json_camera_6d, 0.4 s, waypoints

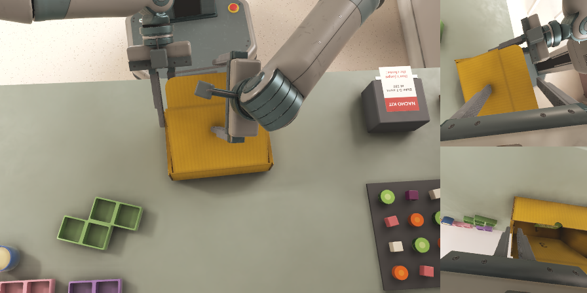R -114 -58 849, 8 94 34, 99 -10 3, 19. L -3 -104 792, -30 -15 94, 3 -99 -14, 127. Base. Camera 899, 1 -27 -96
{"right": {"position": [-0.114, -0.058, 0.849], "rotation": [-0.064, -0.337, 0.939, 0.995, -0.099, 0.033], "gripper": 0.019}, "left": {"position": [-0.003, -0.104, 0.792], "rotation": [-0.955, 0.017, -0.297, 0.027, -0.989, -0.144], "gripper": 0.127}, "base": [0.000, 0.000, 0.000]}

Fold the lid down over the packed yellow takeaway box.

{"right": {"position": [-0.116, -0.064, 0.847], "rotation": [-0.065, -0.338, 0.939, 0.994, -0.100, 0.033], "gripper": 0.022}, "left": {"position": [-0.003, -0.104, 0.791], "rotation": [-0.955, 0.017, -0.295, 0.027, -0.989, -0.147], "gripper": 0.127}, "base": [0.000, 0.000, 0.000]}
